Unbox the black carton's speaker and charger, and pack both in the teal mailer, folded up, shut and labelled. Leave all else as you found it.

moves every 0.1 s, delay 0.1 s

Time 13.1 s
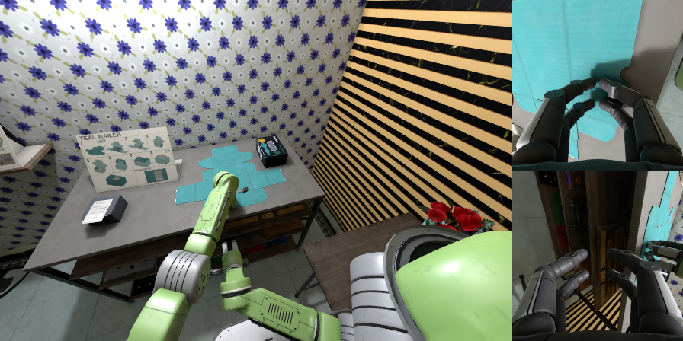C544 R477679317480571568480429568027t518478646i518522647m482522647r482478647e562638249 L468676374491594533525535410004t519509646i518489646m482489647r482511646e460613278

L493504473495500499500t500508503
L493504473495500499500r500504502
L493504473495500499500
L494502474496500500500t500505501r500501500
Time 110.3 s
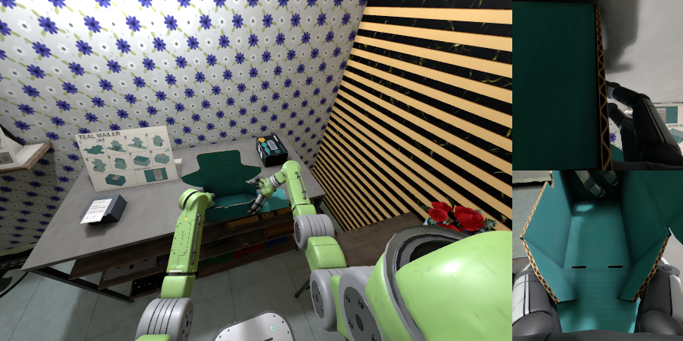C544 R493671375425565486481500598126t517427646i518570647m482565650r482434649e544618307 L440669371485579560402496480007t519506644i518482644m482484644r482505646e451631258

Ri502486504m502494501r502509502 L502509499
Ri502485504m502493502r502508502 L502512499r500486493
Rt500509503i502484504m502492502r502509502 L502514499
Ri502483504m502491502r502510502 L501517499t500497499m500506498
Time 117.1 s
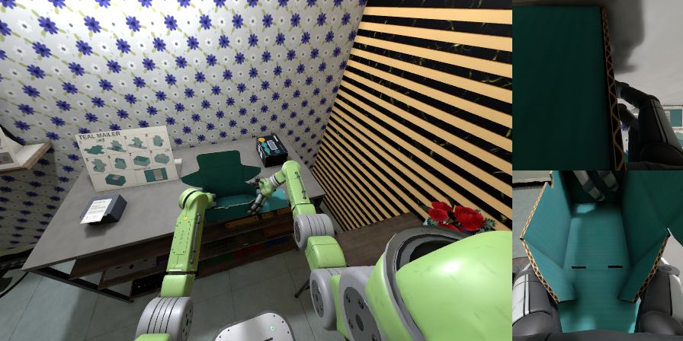C544 R493671375425565485481500598126t517427646i518569647m482564649r482434649e543618307 L441669371487580558402497482026t518520647i518478646m482479646r482519646e450631258

Ri502484504m503491502r503512503 L501491498507500501500i500505500m500501500
Ri502484504m503492502r503512503 L500485498510500501500
Ri502484504m503492502r503512503 L500483498511500501500
Ri502484504m503492502r503512503 L500483499511500501500
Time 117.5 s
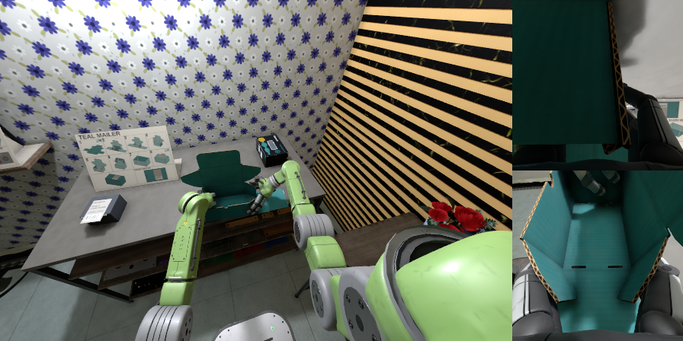C544 R492671374425565485481500598126t517427646i518569647m482564650r482434649e543618307 L442665371486574566402498482019t518518647i518483647m482482647r482518647e451632254

Ri502484504m503492502r503512503 L500484499511500501500i500502499
Ri502484504m503492502r503512503 L499484499511500501500
Ri502484504m503492502r503512503 L499484498511500501500i500501499
Ri502484504m503491502r503512503 L499486498509500501500
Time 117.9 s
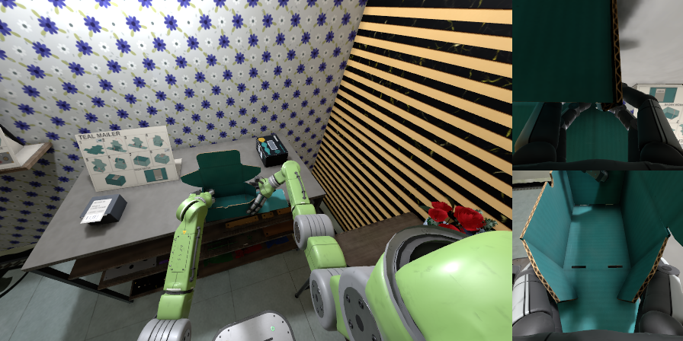C544 R492671375425565486481500598126t517427646i518569647m482564650r482434649e543618307 L442658371485562577402499482019t518518647i518483647m482482647r482518647e451635248

Ri502484504m503491502r503512503
Ri502484504m503491502r503512503
Ri502484504m503492502r503512503 Li500501499
Ri502484504m503492502r503512503
Ri502484504m503492502r503512503 Li500500499
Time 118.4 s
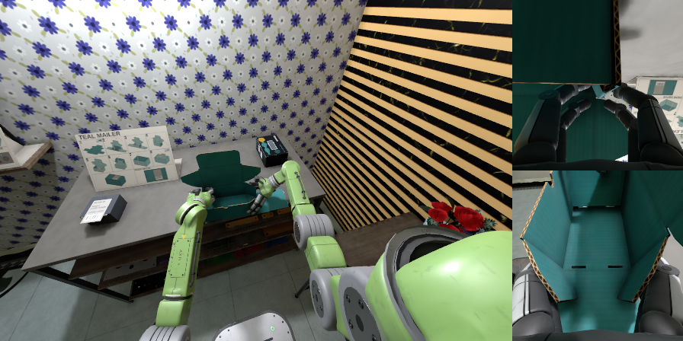C544 R492671375425565486481500598126t517427646i518569647m482564650r482434650e543618307 L442655371485558580402500481019t518518647i518483646m482482647r482518647e451636245

Ri502484504m503492502r503512503
Ri502484504m503491502r503512502
Ri502484504m503491502r503512502 L500501499i500501500
Ri502484504m503491502r503512503
Ri502484504m503492502r503512503
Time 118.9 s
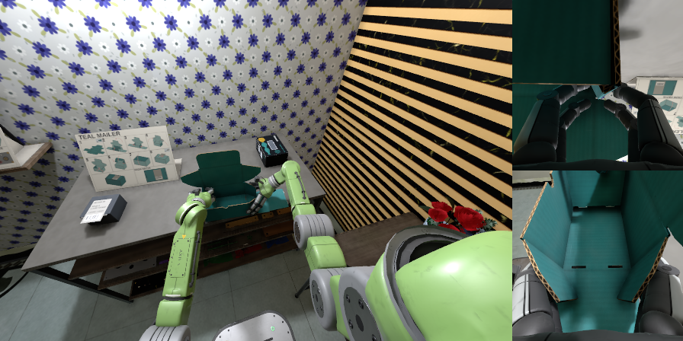C544 R492671375425565486481500598126t517427646i518570647m482564650r482434649e543618307 L442655371485558580402500481020t518518647i518482646m482482647r482518647e451636245

Ri502484504m503492502r503512503 Li500501501
Ri502484504m503492502r503512503 L499499499t500498500i500499501m500503500r500498500
Ri502484504m503492502r503512503 L499499499501499498500t500495500m500506500r500495500
Ri502484504m503492502r503512503 L498499499501498496500i500499500
Ri502484504m503491502r503512503 L499500499501497496500t500499500m500506500r500495500
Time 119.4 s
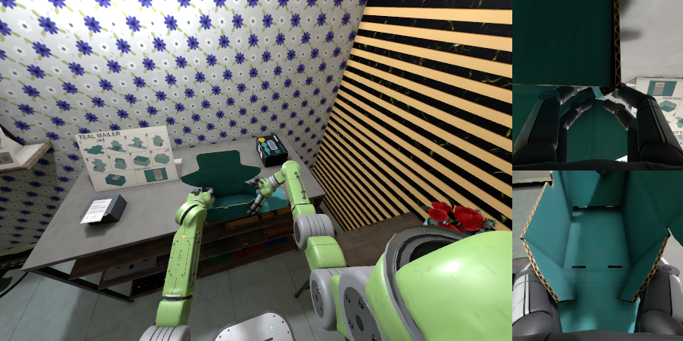C544 R492671375425565486481500598126t517427646i518570647m482564650r482434649e543618307 L441655371485558580402502480019t518516647i518481647m482485647r482515647e451636245

Ri502484504m503491502r503512503 L499499499501497496500t500501500m500506500r500495500
Ri502484504m503491502r503512503 L499499499501497496500m500506500r500495500
Ri502484504m503492502r503512503 L499499498501497496500m500506500r500495500
Ri502484504m503492502r503512503 L499499499501498497500m500505500r500495500
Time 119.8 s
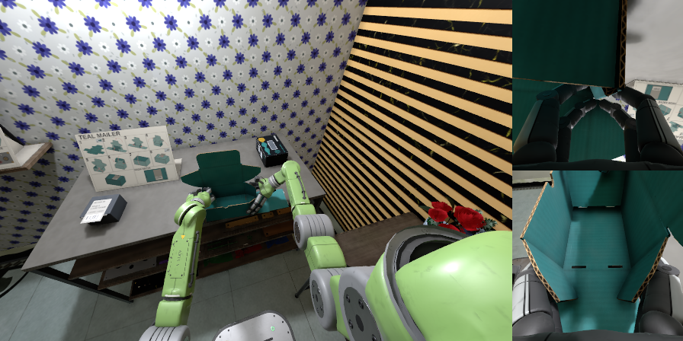C544 R492671375425565486481500598126t517427646i518570647m482564650r482434650e543618307 L441655371485558580403508476021t518516647i518480647m482492647r482510647e451636245

Ri502484504m503492502r503512503 L499499499r500495500
Ri502484504m503492502r503512503 Lt500495498i500507498m500505497r500495498
Rt500509503i502484504m503491501r503512502 Lt500492497i500511496m500510494r500491495
Ri502484504m503492501r503512502 Lt500494498i500509497m500508496r500494496
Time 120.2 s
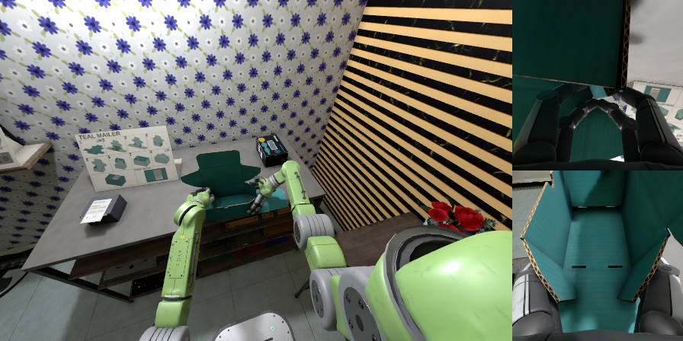C544 R492671375425565486481500598126t517427646i518570647m482564650r482434650e543618307 L441655371485557581404510475018t518515647i518481647m482494647r482507647e451636245

Ri502484504m503492501r503512502 Lt500494498i500509497m500509496r500493496
Ri502484504m503492502r503512503 Lt500493497m500511495r500492496
Ri502485504m503493502r503511503 Lt500492497i500509497m500512494r500490495
Ri502485504m503493502r503511503 Lt500491497i500509497m500514494r500489495
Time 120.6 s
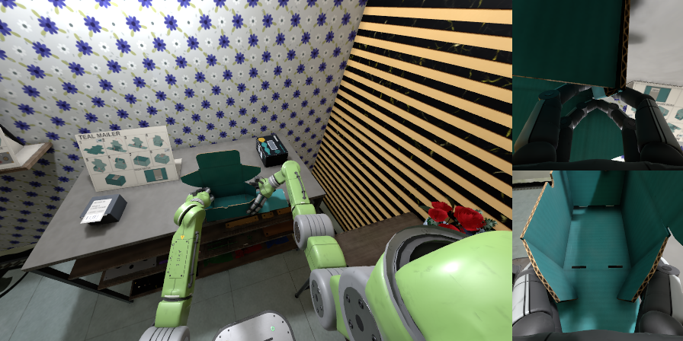C544 R492671375425565485481500598126t517427646i518570647m482564649r482434649e543618307 L441655371485557581404510475013t518514646i518484646m482494646r482506646e451636245

Ri502485504m503493502r503511503 Lt500490496i500510496m500515492r500488494
Ri502484504m503492502r503512503 Lt500489495i500511495m500517491r500486493
Ri502484504m503491502r503512503 Lt500489495i500510496
Ri502483504m503491502r503512502 L501499499t500488495m500517492r500486493
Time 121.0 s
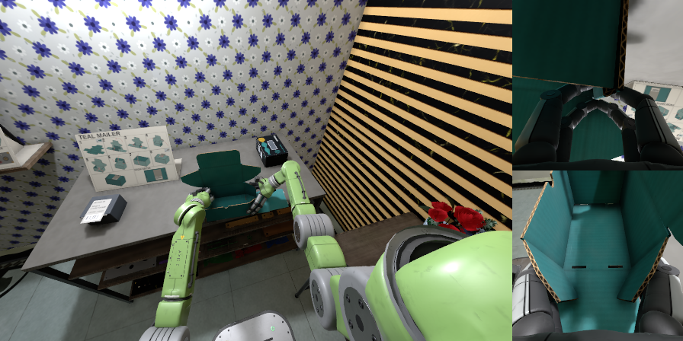C544 R492671375425565485481500598126t517427646i518570647m482564650r482434650e543618307 L441655371485557581404509475009t518512646i518488644m482494646r482505645e451636245

Ri502483504m503491502r503512502
Ri502483504m503491502r503512502
Ri502484504m503491502r503512503 L500499499
Ri502484504m503491502r503512503
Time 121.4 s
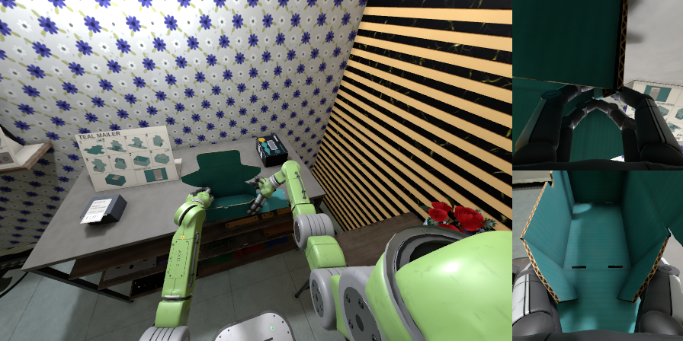C544 R492671375425565485481500598126t517427646i518570647m482564650r482434649e543618308 L441655371485557581404509475008t518512646i518489644m482494646r482505645e451636245

Ri502484504m503492502r503512503 L500500499t500485493i500512495m500522488r500481490
Ri502484504m503492502r503512503 L500503499i500513494m500523487r500480489
Ri502484504m504491502r503512503 L500506499t500484492
Ri502484504m504491502r503512503 L500508498i500511495
Ri502483504m504491502r503512503 L500511499i500510496
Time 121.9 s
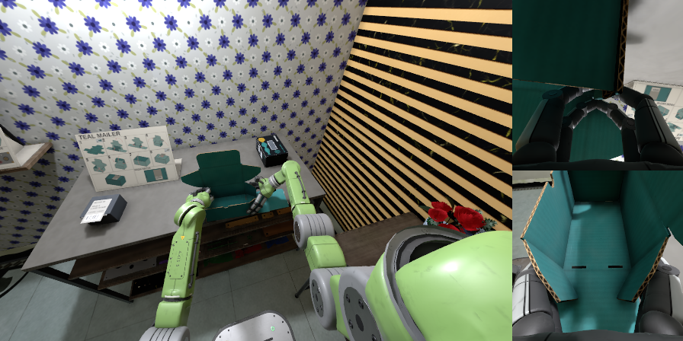C544 R492671375425565485481500598126t517427646i518570647m482564650r482434649e543618308 L441656371485557581403509476005t518512646i518491644m482494646r482504645e451636245

Ri502483504m504491502r503512503 L500513499t500485493i500509496
Ri502483504m504491502r503512503 L500516499
Ri502483504m504491502r503512503 L500519499t500486494i500513494
Ri502483504m504491502r503512502 L500521499
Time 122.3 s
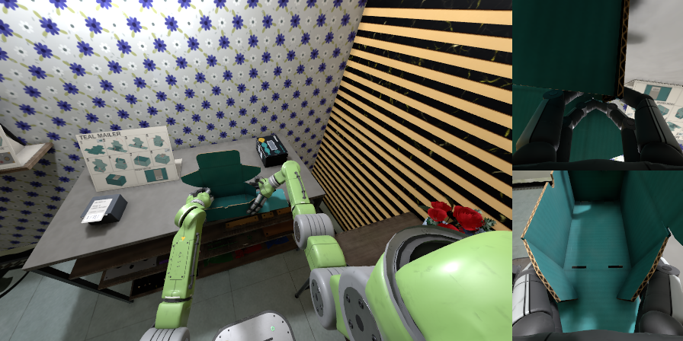C544 R492671375425565486481500598126t517427647i518570647m482564650r482434650e543618309 L440656372485555582403510476004t518512645i518492644m482494646r482504645e451636245

Ri502483504m504491502r503512502 L500524499
Ri502483504m504491502r503512502 L500525499
Ri502483504m504491502r503512503 L500527499
Ri502483505m504491502r503512503 L500528498
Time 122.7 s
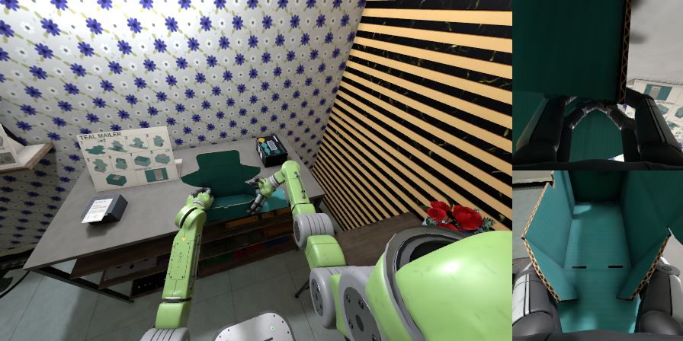C544 R492671376425565486481500598126t517428647i518570647m482565650r482435649e543618310 L440656373485554583403510476004t518512646i518492643m482494646r482504645e451637246

Ri502483505m504491502r503512503 L500528498
Ri502483504m504491502r503512502
Ri502482504m504491502r503511502 L500529498
Ri502482504m504491502r503511502
Ri502483504m504491502r503511502
Ri502483504m504491502r503511502
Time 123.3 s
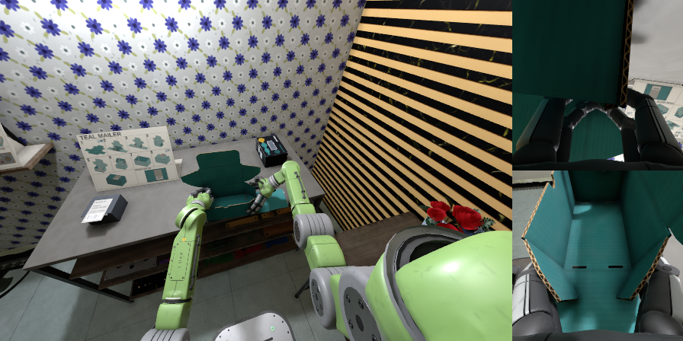C544 R492671376425565486481500598126t517428647i518571647m482565649r482435649e543618310 L440656373485553583404510476004t518512646i518493643m482494646r482504645e451637246

Ri502483505m504491502r503511503 Lt501488495i500508496m500519491r500485492
Ri502482504m504491502r503511503 L500530498t501491496i500504498m500516493r500488494
Ri502482504m504491502r503511503 L500531498t501492497i500502499m500514494r500491495
Ri502482504m504491502r503512502 Lt501493498i500501500m500512496r500492496
Ri502483504m504491502r503512502 L500532498t501493498i500499501m500510497r500493497
Ri502483504m504491502r503512502 Lt500494498i500499501
Ri502483505m504491502r503511503 L499532497t500494498i500498501m500509498r500493498
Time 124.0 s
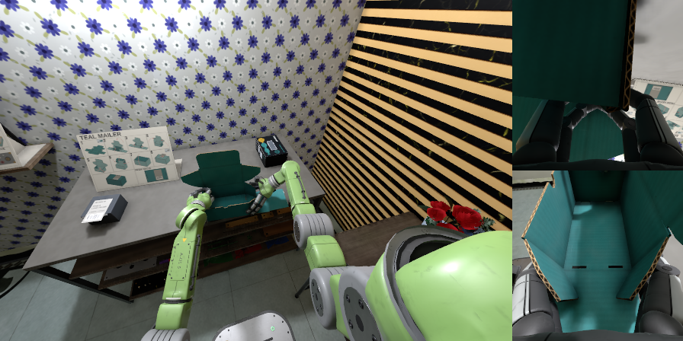C544 R492671376425565486481500598126t517428647i518570647m482565649r482435649e543618310 L440656373485552584404511476006t518514646i518492643m482495645r482506645e450637246

Ri502483505m504491502r503511503 L499533497m500508498
Ri502483505m504491502r503511503 Lr500494497
Ri502482504m504491502r503511502 L499533497i500499500m500507499r500494497
Ri502482504m504491502r503511502 Lt500494498
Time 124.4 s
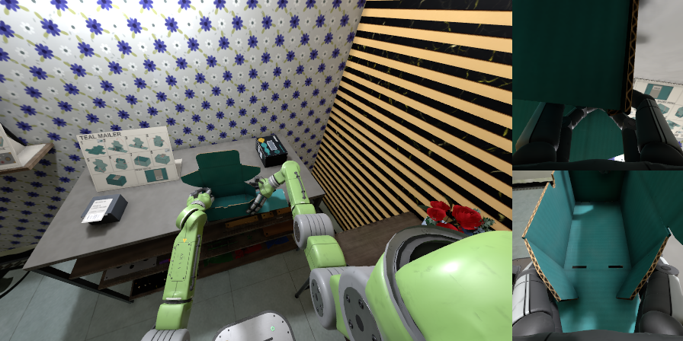C544 R492671376425565486481500598126t517428647i518570647m482565650r482435649e543618310 L440657374485552584404511476009t518515646i518490644m482495644r482507646e450637246

Ri502482504m504491502r503511502 Li500499500
Ri502482504m504491502r503511502 L499534497
Ri502482504m504491502r503511502
Ri502482504m504491502r503511502 Lr500494498
Ri503482505m504491502r503511503
Ri503482505m504491502r503511503
Ri503483505m504491502r503511503
Ri503482504m504491502r503511502
Rt500510503i503479505m504488503r503514503 L499532496t501495499i500499501m500505500r500495498
Ri503478505m504487503r503515503 L498528496t501497499i500497501m500499501r500500499
Ri503479505m504487503r503515503 L498525496t500501500i500495502m500491502r500507500
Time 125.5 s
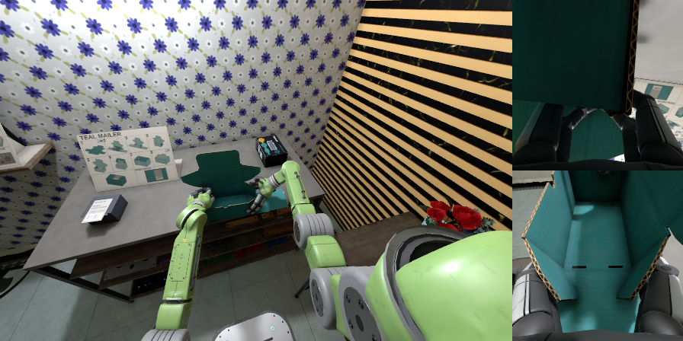C544 R492671376425565486481500598126t517428647i518570647m482564650r482435649e543618310 L440656373485552584404511476010t518515647i518489644m482495644r482507646e450637245

Ri503479504m504488502r503515503 L498521496t500502500i500495502m500488503r500509501
Rt500506502i502488503m502494501r502508502 L498517495m500487504r500508501
Rt500501500i500499500m500499500r500501500 L498512494m500485505
Rt500500501i500502500m500502500r500499500 L498509494i500499500m500484505
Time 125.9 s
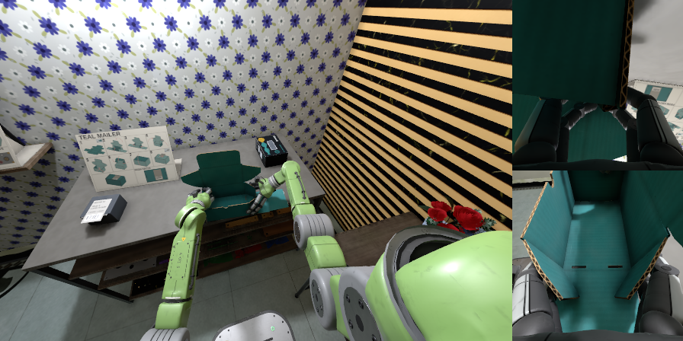C544 R492671375425565486481500598126t517427646i518570647m482564650r482434649e543618308 L440656372485554583404511475017t518517647i518484646m482492643r482516647e451637245

Rt500499500i500502500m500502500r500499500 L499505495m500484505
R499499499 L500503496m500484505
L500501497m500491503
Rt500501501m500499501r500501501 Lm500503499
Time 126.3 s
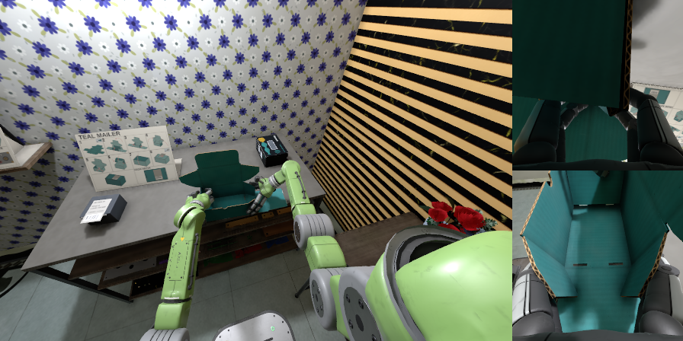C544 R492671375425564486481500598126t517425646i518574647m482566650r482433649e543618307 L440657371485557581404510475020t518518647i518482647m482476648r482517647e451636244

Lm500507499
Rm500499500
Ri500498501r500501500 Lt500498499i500502500m500504499
Li500501500m500506499r500494500
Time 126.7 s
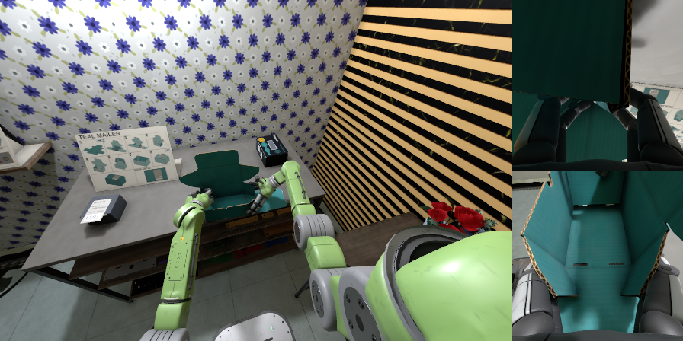C544 R492671375425564486481500598126t517425647i518574647m482566650r482433650e543618307 L440657370485557581404510475021t518518647i518482647m482481647r482517647e451636244

Ri500497501 Lm500507500
Lt500499500m500506500r500494500
Rt501502500 Lm500505500r500499500
Ri500497501 Lm500506500r500500499
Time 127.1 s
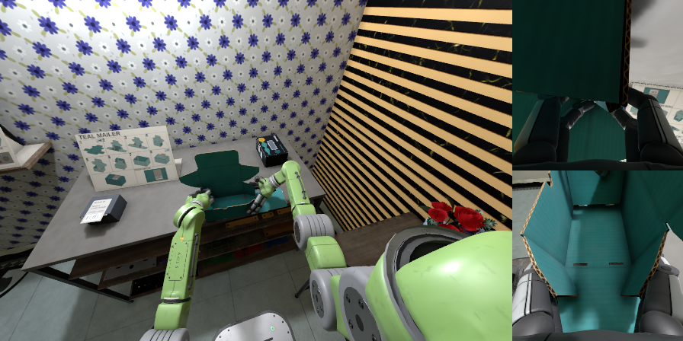C544 R492671375425564486481500598126t517425647i518573647m482565650r482434650e543618307 L440657370485557581404510475021t518518647i518481647m482488647r482513648e451636244

Lm500506500
Lm500506499
Rt500501501i500496502 Lt500493497i500510496m500507496r500489496
Lt500486495i500518493m500514492r500480492
